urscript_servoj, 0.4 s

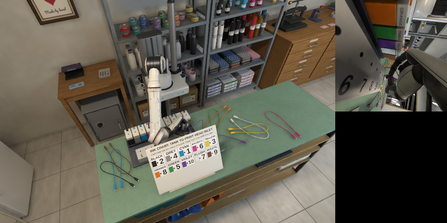R joints 23 50 88 2 121 102, 564 10 941, 30 80 -53, -92 39 6, 0, tips 23 53 155, 29 79 158, 9 65 88, -14 61 79, -32 59 72. Torso joints 584. Base. Camera 1248 -348 1960, -66 20 -73, 36 93 -7
servoj([0.4019, 0.8799, 1.5283, 0.0295, 2.1086, 1.7721])
rq_move(255)
set_thumb([0.023, 0.053, 0.155])
set_index([0.029, 0.079, 0.158])
set_middle([0.009, 0.065, 0.088])
set_ring([-0.014, 0.061, 0.079])
set_little([-0.032, 0.059, 0.072])
set_torso([0.584])
set_base([0.000, 0.000, 0.0000])

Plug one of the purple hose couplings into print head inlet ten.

servoj([0.4034, 0.8935, 1.5240, 0.0378, 2.0916, 1.7751])
set_thumb([0.025, 0.066, 0.148])
set_index([0.028, 0.066, 0.151])
set_ring([-0.015, 0.061, 0.079])
set_little([-0.031, 0.059, 0.072])
